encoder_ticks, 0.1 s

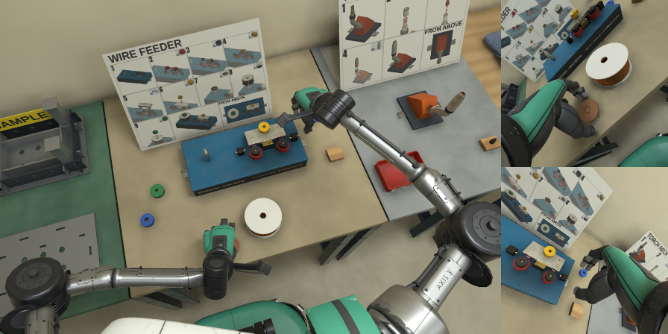R joints 78 70 -74 99 63 -60 36, 564 -342 173, 0 -1 -100, 100 -3 0, 44, tips 15 17 124, 24 76 125, 6 76 126, -10 41 66, -22 39 59. L joints 73 18 -106 118 -157 85 -82, 337 -74 23, 2 -1 -100, -98 21 -2, 63, tips 15 -8 124, 24 -86 126, 7 -86 126, -10 -40 66, -22 -39 60. Torso joints 292. Camera 111 -97 986, 41 -9 -91, -28 -96 -3
2934,2839,1206,3177,2770,1361,2459,44,15,17,124,24,76,125,6,76,126,-10,41,66,-22,39,59,2875,2250,847,3392,257,3012,1116,63,15,-8,124,24,-86,126,7,-86,126,-10,-40,66,-22,-39,60,292

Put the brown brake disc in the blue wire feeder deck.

2933,2840,1205,3178,2769,1361,2459,44,15,17,124,24,76,125,5,77,125,-10,40,65,-22,39,60,2883,2245,830,3384,258,3000,1130,64,15,-7,124,24,-86,126,7,-86,126,-10,-40,66,-21,-39,60,292
